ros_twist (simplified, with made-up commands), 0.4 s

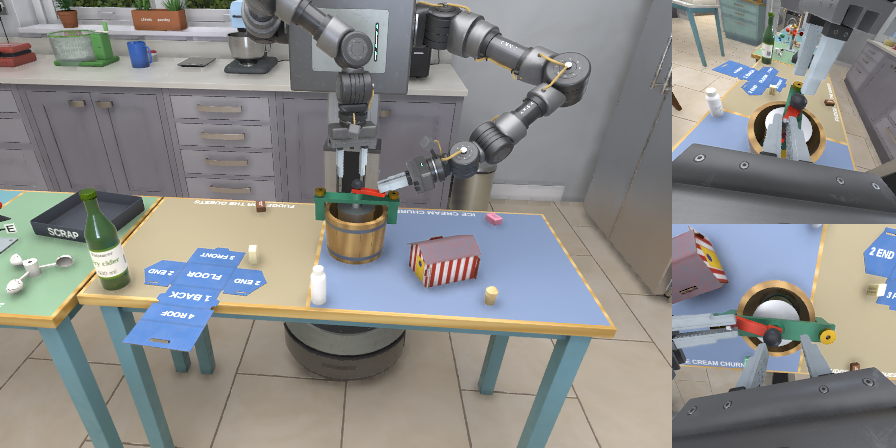R 440 41 239, 1 0 -100, 35 -94 1, 45. L 450 124 206, 13 -93 -34, -99 -13 0, 8. Base. Camera 1457 124 702, -85 -10 -52, -12 99 1

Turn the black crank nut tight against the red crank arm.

right_twist: {linear: {x: -0.002, y: 0.016, z: 0.003}, angular: {x: -0.03, y: 0.01, z: 2.02}}
right_gripper: {position: 0.045}
left_twist: {linear: {x: 0.000, y: 0.000, z: 0.000}, angular: {x: 0.00, y: 0.00, z: 0.00}}
left_gripper: {position: 0.009}
cmd_vel: {linear: {x: 0.000, y: 0.000}, angular: {z: 0.000}}
